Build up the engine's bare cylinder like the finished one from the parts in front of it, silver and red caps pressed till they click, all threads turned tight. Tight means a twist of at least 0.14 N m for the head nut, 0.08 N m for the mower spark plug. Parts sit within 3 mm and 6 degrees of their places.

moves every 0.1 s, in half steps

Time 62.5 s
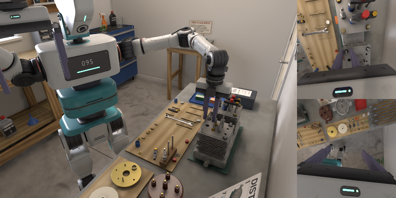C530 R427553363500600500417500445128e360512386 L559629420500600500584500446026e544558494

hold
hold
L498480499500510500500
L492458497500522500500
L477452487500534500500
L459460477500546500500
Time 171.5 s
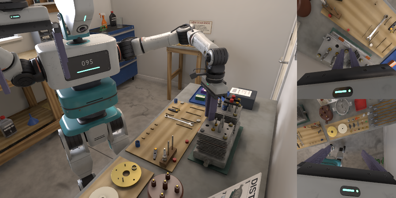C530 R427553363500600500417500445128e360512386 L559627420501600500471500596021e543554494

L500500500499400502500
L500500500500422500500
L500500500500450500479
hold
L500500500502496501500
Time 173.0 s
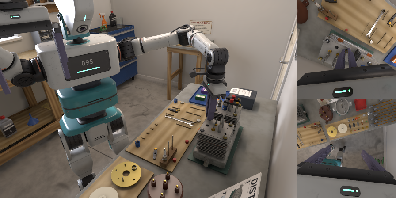C530 R427554363500600500417500445128e360512386 L559627420500600500505500600012e543555494

L500502500500614500500
L500502500500614500500
L500502500500614500500
L500502500500614500500e501502504
L500502500500614500500
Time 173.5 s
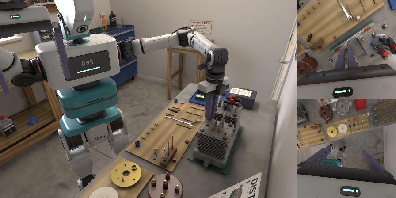C530 R427553363500600500417500445128e360512386 L559627420500600500590500543012e544557494

L500502500500614500500
L500502500500614500500
L500502500500614500500
L498502499500614500500e500500500
L498502499500614500500
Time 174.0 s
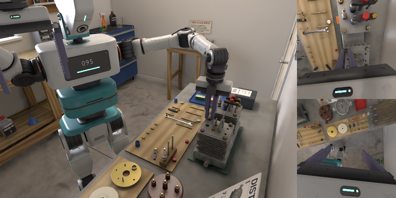C530 R427553363500600500417500445128e360512386 L559627420500600500580500440012e544558494

L498502499500614500500
L498502499500614500500
L498502499500614500500
L498502499500614500500e500500500
L498502499500614500500
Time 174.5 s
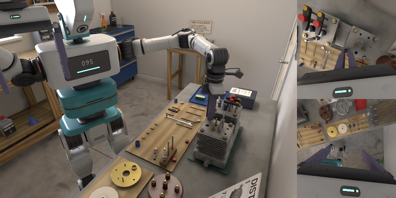C530 R427553363500600500417500445128e360512386 L559627420500600500485500401012e544560494

L498502499500614500500
L498502499500614500500
L500502500500602500500
L499502502500578500500
L499502502500548500500
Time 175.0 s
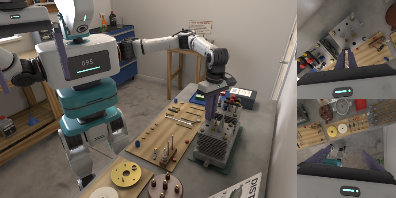C530 R427553363500600500417500445128e360512386 L559627420500600500411500455012e545561494

L500502500500522500500
hold
hold
L500500500500498500510
L499500502500498500509
Le499492504
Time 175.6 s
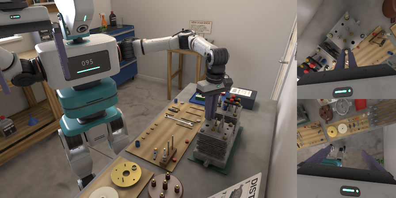C530 R427554363500600500417500445128e360512386 L559627420500600500407500464012e545562494

hold
hold
L501500498
L501500498500494500500
L500500500500470500500
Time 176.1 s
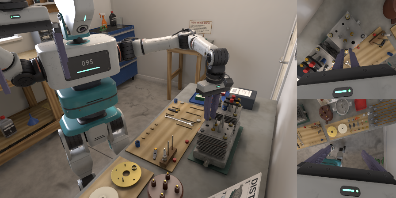C530 R427553363500600500417500445128e360512386 L559627420500600500409500459021e544561494

L500500500500440500500
L500500500500412500500
L500500500500394500500
L500500500500388500500e499492497
L500500500500386500500
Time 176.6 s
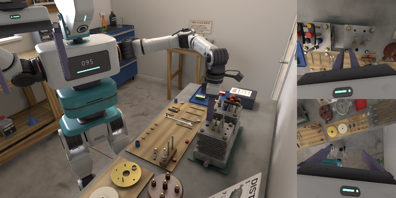C530 R427553363500600500417500445128e360512386 L559627420500600500476500403021e544560494

L498500499500386500500
L500500500499386502500
L500500500499386502500e499492504
L500500500500386500500
L500500500500388500500
